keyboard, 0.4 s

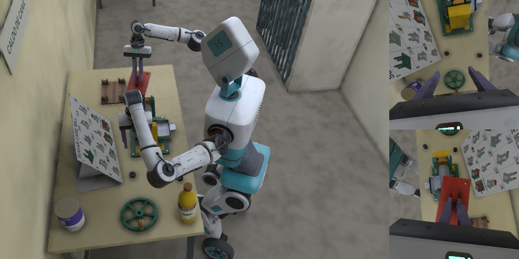R -240 1174 1418, -2 93 -36, -99 2 10, 15. L -193 1165 984, 0 100 0, 99 0 15, 90. Base. Camera 2251, 3 73 68, 100 -4 0

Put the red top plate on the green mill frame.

R> a4 r17 s68 k3 q13 j1 x6
